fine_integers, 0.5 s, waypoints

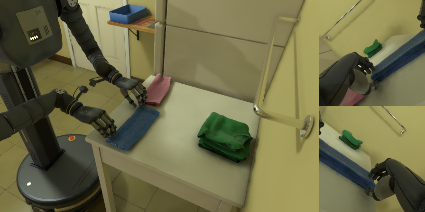R 474 -136 834, 57 -4 -82, 82 -6 57, 28, tips 15 26 124, 21 68 126, 4 68 125, -12 69 121, -27 71 109. L 499 65 832, 55 -12 -82, -81 17 -57, 28, tips 15 -26 124, 21 -68 125, 4 -68 125, -13 -69 122, -28 -71 109. Base. Camera 833 -635 1422, -25 75 -61, 94 34 4
47375,-13553,83365,19360,17975,5660,2751,1474,2568,12448,2088,6809,12554,413,6829,12529,-1243,6917,12145,-2713,7081,10946,49883,6548,83163,-16892,20931,-6503,2772,1463,-2564,12392,2138,-6842,12512,368,-6832,12505,-1278,-6919,12179,-2791,-7058,10937,0,0,0

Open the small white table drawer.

45793,-13257,84195,19587,18158,5469,3283,1465,2228,12446,2086,6958,12550,412,7070,12533,-1243,7061,12146,-2712,7322,10946,48304,6826,83997,-17034,21098,-6231,3198,1459,-2326,12391,2139,-6988,12512,368,-6995,12503,-1279,-7063,12180,-2791,-7296,10937,0,0,0
